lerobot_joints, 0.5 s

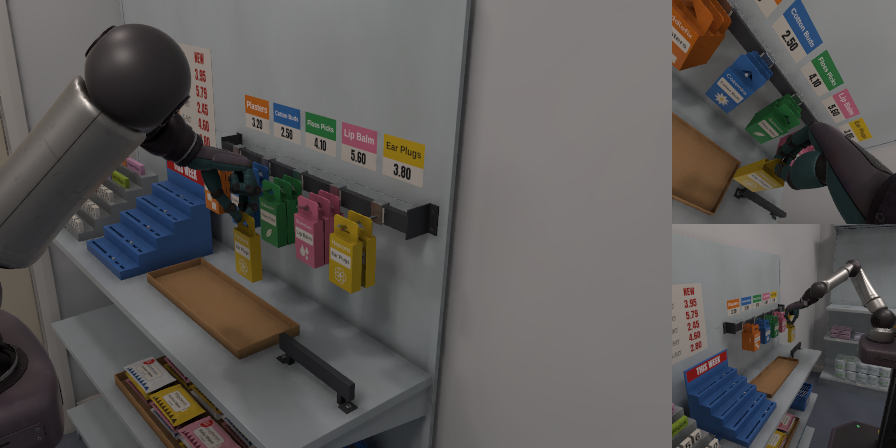R joints 40 45 90 116 -98 75 81, 516 112 256, 16 -26 -95, 99 -1 17, 0, tips 15 41 124, 23 54 125, 6 55 125, -10 43 56, -22 42 51. Torso joints 680. Base. Camera -1 -759 642, 60 71 -37, 77 -64 1
{"j1.pos": 40.2, "j2.pos": 44.7, "j3.pos": 90.4, "j4.pos": 115.5, "j5.pos": -98.2, "j6.pos": 75.0, "j7.pos": 80.8, "grip.pos": 0, "thumb_x.pos": 14.6, "thumb_y.pos": 41.4, "thumb_z.pos": 124.2, "index_x.pos": 23.1, "index_y.pos": 54.2, "index_z.pos": 125.5, "middle_x.pos": 6.4, "middle_y.pos": 54.8, "middle_z.pos": 124.9, "ring_x.pos": -10.0, "ring_y.pos": 43.2, "ring_z.pos": 55.7, "little_x.pos": -21.7, "little_y.pos": 41.5, "little_z.pos": 50.6, "t1.pos": 679.9, "forward.pos": 0.0, "left.pos": 0.0, "turn_left.pos": 0.0}

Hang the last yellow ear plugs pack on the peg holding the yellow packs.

{"j1.pos": 68.5, "j2.pos": 48.9, "j3.pos": 103.6, "j4.pos": 117.7, "j5.pos": -95.0, "j6.pos": 68.2, "j7.pos": 60.8, "grip.pos": 0, "thumb_x.pos": 15.9, "thumb_y.pos": 53.2, "thumb_z.pos": 119.9, "index_x.pos": 22.9, "index_y.pos": 48.7, "index_z.pos": 123.7, "middle_x.pos": 6.0, "middle_y.pos": 49.3, "middle_z.pos": 122.3, "ring_x.pos": -10.1, "ring_y.pos": 43.5, "ring_z.pos": 55.5, "little_x.pos": -21.0, "little_y.pos": 40.7, "little_z.pos": 51.1, "t1.pos": 679.8, "forward.pos": 0.0, "left.pos": 0.0, "turn_left.pos": 0.0}
